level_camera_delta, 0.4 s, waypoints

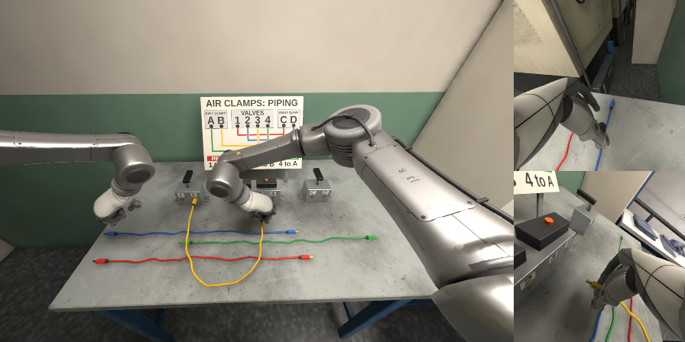R 16 534 392, 0 100 6, 100 0 -1, 0, tips 18 41 122, 19 64 123, 7 49 68, -11 46 60. L -420 466 362, -13 94 32, 78 -10 62, 14, tips 16 -30 122, 18 -72 123, 7 -47 80, -11 -44 71. Base. Camera 579, 0 63 78, 100 0 0

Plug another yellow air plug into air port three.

R499508529501499500501t504527485i506476485m500500500r500500500 L501500501500500500501t500500500i500500499m500500500r500500499
